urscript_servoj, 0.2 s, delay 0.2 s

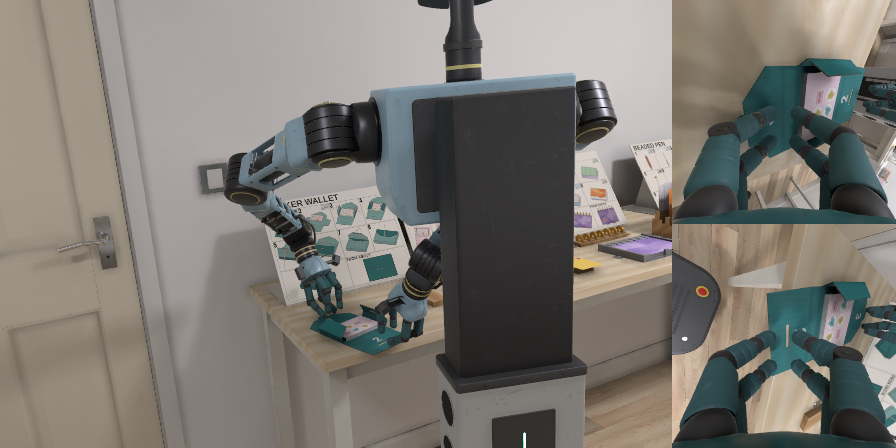R joints 59 -10 -128 106 -163 82 -71, 215 120 837, 47 28 -84, 72 43 55, 15, tips 19 -16 131, 19 16 131, -19 16 131, -19 -16 131. L joints 69 41 -107 67 -65 75 -131, 406 234 835, -47 -28 -84, -72 -44 54, 13, tips 19 14 131, 19 -15 131, -19 -15 131, -19 14 131. Torso joints 795. Base. Camera -906 363 1350, 97 -12 -22, -14 -99 -8
servoj([1.0254, -0.1761, -2.2366, 1.8493, -2.8459, 1.4318, -1.2316]) # right
rq_move(220) # right
set_thumb([0.019, -0.016, 0.131]) # right
set_index([0.019, 0.016, 0.131]) # right
set_middle([-0.019, 0.016, 0.131]) # right
set_ring([-0.019, -0.016, 0.131]) # right
servoj([1.2019, 0.7147, -1.8654, 1.1732, -1.1281, 1.3112, -2.2935]) # left
rq_move(226) # left
set_thumb([0.019, 0.014, 0.131]) # left
set_index([0.019, -0.015, 0.131]) # left
set_middle([-0.019, -0.015, 0.131]) # left
set_ring([-0.019, 0.014, 0.131]) # left
set_torso([0.795])
set_base([0.000, 0.000, 0.0000])

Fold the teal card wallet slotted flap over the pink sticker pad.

servoj([1.0018, -0.1869, -2.2596, 1.7865, -2.8611, 1.3890, -1.2272]) # right
rq_move(221) # right
set_index([0.019, 0.015, 0.131]) # right
servoj([1.1653, 0.6794, -1.8615, 1.0991, -1.1242, 1.3029, -2.3346]) # left
set_thumb([0.019, 0.015, 0.131]) # left
set_index([0.019, -0.015, 0.132]) # left
